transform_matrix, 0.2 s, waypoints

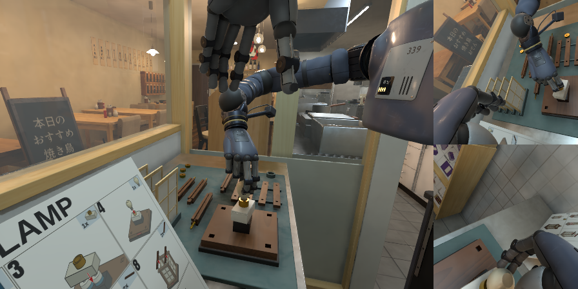R 433 7 152, 0 0 -100, -21 98 0, 32, tips 15 22 124, 24 69 125, 6 70 125, -10 42 58, -22 41 52. L 451 230 387, 0 0 -100, -50 87 0, 96, tips 15 12 123, 21 -106 124, 4 -106 125, -13 -107 122, -28 -104 102. Base. Camera 482 520 380, 4 -97 -24, -100 -5 2
right matrix: -0.977 -0.211 -0.003 0.433 -0.211 0.977 -0.002 0.007 0.004 -0.001 -1.000 0.152; gripper: 0.032; thumb: 0.015 0.022 0.124; index: 0.024 0.069 0.125; middle: 0.006 0.070 0.125; ring: -0.010 0.042 0.058; little: -0.022 0.041 0.052
left matrix: -0.866 -0.500 0.001 0.451 -0.500 0.866 0.000 0.230 -0.001 0.000 -1.000 0.387; gripper: 0.096; thumb: 0.015 0.012 0.123; index: 0.021 -0.106 0.124; middle: 0.004 -0.106 0.125; ring: -0.013 -0.107 0.122; little: -0.028 -0.104 0.102
base: 0.000 0.000 0.000

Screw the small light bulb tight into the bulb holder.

right matrix: -0.996 0.092 0.004 0.434 0.092 0.996 -0.005 0.007 -0.004 -0.005 -1.000 0.151; gripper: 0.017; thumb: 0.016 0.030 0.123; index: 0.023 0.064 0.124; middle: 0.006 0.067 0.124; ring: -0.010 0.041 0.058; little: -0.021 0.041 0.052
left matrix: -0.866 -0.500 0.000 0.451 -0.500 0.866 0.001 0.230 0.000 0.001 -1.000 0.387
